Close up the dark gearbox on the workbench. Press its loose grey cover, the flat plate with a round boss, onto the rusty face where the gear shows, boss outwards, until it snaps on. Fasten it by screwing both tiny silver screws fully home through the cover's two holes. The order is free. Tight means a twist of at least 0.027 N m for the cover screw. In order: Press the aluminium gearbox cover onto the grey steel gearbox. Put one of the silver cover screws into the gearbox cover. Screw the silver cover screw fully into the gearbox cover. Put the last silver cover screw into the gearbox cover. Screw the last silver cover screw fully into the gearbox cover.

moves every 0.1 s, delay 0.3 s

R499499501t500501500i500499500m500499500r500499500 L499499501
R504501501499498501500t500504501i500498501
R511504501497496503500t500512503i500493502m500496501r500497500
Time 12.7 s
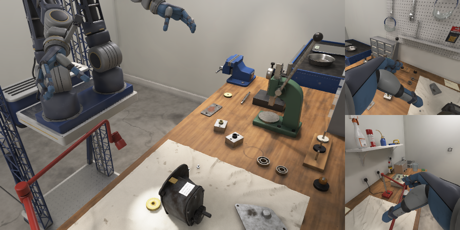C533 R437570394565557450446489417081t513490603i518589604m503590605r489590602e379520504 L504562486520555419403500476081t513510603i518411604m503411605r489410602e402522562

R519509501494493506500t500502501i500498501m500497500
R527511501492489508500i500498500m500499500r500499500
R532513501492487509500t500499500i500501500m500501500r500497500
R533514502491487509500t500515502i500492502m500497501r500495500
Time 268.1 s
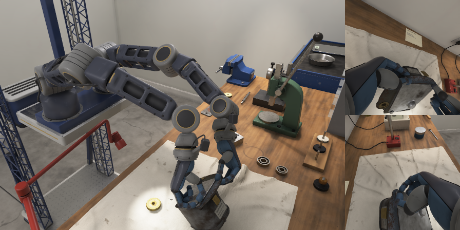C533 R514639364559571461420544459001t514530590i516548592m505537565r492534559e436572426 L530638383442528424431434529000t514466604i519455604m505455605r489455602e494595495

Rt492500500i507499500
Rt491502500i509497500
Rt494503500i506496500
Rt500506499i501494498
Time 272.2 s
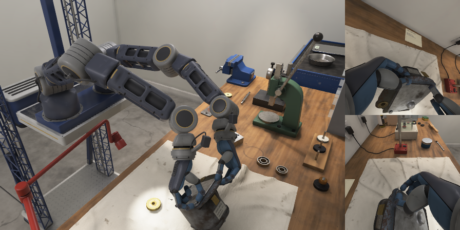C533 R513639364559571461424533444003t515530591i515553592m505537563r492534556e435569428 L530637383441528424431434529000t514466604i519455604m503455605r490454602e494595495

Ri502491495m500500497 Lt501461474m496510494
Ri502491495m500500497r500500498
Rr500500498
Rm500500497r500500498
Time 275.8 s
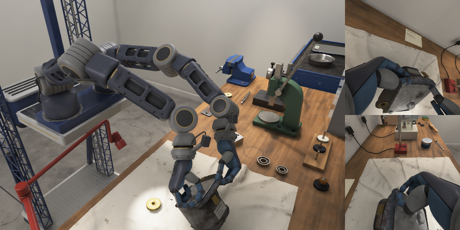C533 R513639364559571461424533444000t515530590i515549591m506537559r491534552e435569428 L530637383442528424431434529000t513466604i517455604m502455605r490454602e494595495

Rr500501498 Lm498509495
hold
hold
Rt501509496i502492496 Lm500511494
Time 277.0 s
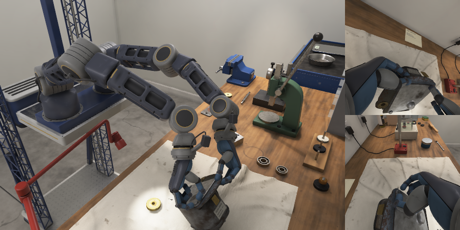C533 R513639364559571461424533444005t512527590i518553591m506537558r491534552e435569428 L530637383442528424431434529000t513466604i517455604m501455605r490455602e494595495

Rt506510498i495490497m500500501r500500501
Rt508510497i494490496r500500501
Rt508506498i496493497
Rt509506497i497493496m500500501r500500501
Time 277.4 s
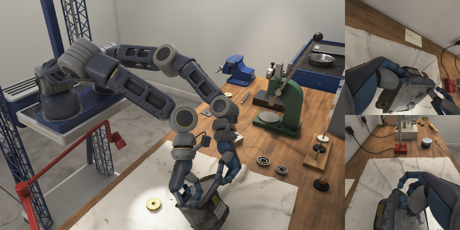C533 R513639364559571461424533444000t507532589i523547590m506537560r491534553e435569428 L530637383442528424431434529000t513466604i517455604m501455605r490455602e494595495

Rt510507496
Ri497493495
Rt510507495i496493495
hold
hold
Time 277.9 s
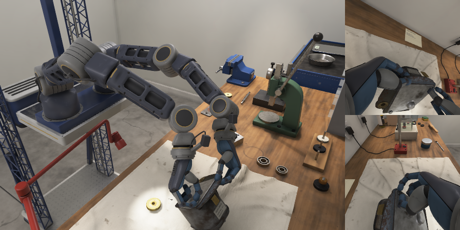C533 R513639364559571461424533444000t507533590i521546592m505537561r491534554e435569428 L530637383442527424431434529000t513466604i517455604m501455605r490455602e494595495

Rt512508495
hold
Rt511505497i499495497
Rt511499499i498502499
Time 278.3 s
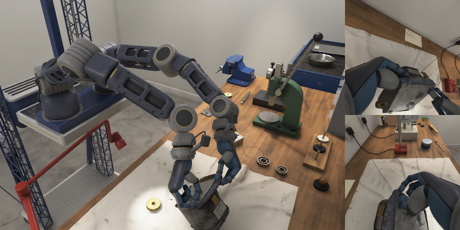C533 R513639364559571461424532444000t505531590i518547592m505537561r491534554e435569428 L530637383442528424431434529000t513466604i517455604m501455605r490455602e494595495

Rt511495500i497506500
hold
Lt501461474m503513493
Rt500498500i500502500
L496507500
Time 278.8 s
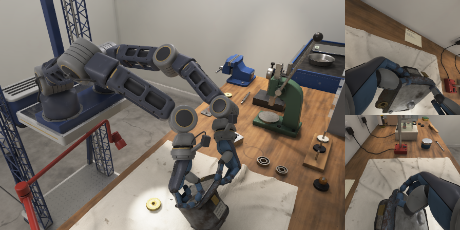C533 R513639364559571461424533444004t515528590i515552591m506537561r491534554e435569428 L530637383442527424431434529000t513466604i517455604m501455605r490455602e494595495

Lm500509495r501504499
Rm500500501 Lm499508496
Rt499499501r500500501
hold
R497496502t500500501i500499500
R492490505t500501500
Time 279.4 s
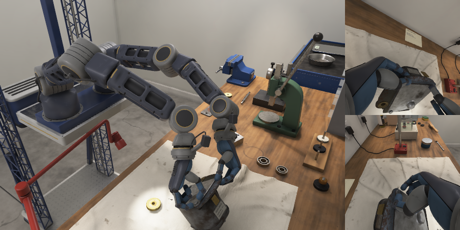C533 R513639364559571461424533444007t515526590i515553591m506537562r491534554e435569428 L530637383441528424431434529000t513466604i517455604m505455605r490454602e494595495

R486482507
R481474508
R477469508
R476467506
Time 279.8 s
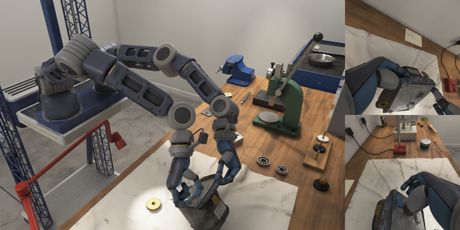C533 R510635366559571461424533444006t515526590i515553591m506537562r491534555e432564429 L530637383441528424431434529000t513466604i517455604m505455605r490454603e494595495

R477466503
R478466502
R480469501
R484475500
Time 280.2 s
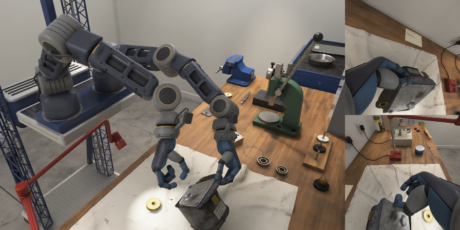C533 R500622368559571461424533444006t515526590i515553591m506537562r491534555e422552432 L530637383441528424431434529000t513466604i517455604m505455605r490454603e494595495

R489484499
R495493500
R498498500
hold
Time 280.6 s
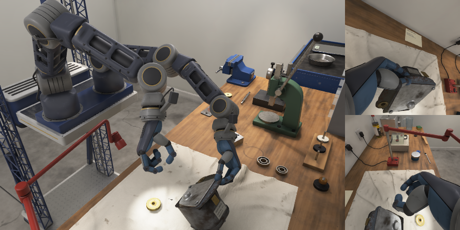C533 R494611368559571461424533444006t515526590i515553591m506537562r491534555e416545436 L530637383441528424431434529000t513466604i517455604m505455605r490454603e494595495

Lt502461474m499509495r500505498
hold
L495505501501500499500
L493504502500500498500
L492503504498500496500m500510494r501506498
L490502506497501495500
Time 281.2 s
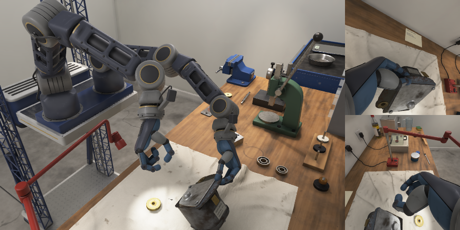C533 R493611368559571461424533444006t515526590i515553591m506537562r491534555e416545436 L530637383442528424430434529000t513466604i518455605m504455605r490454603e494594496

L487501508497501493500
L485501509496500492500
L484502510495500491500
L483503511494501490500
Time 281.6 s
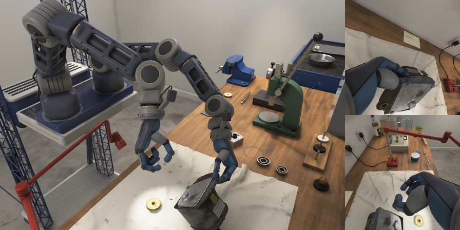C533 R493611368559571461424533444006t515526590i515553591m506537562r491534555e415545436 L527637385444529422426442532000t513465604i517454605m504454605r490455603e497589502

L482504511493501489500
L482505512493500488500
L482507512493500488500
L482508512493500488500
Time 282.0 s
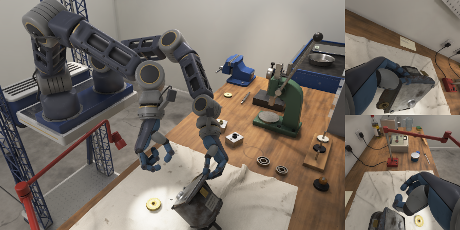C533 R493611368559571461424533444006t515526590i515553591m506537562r491534555e415545436 L520636389448529420418457538000t513466604i517454605m504454605r490455603e500585510

L483509512493500488500
L485510512493500489500
L486509510493500490500t503462474m500511494r500508496
L486507507494500490500
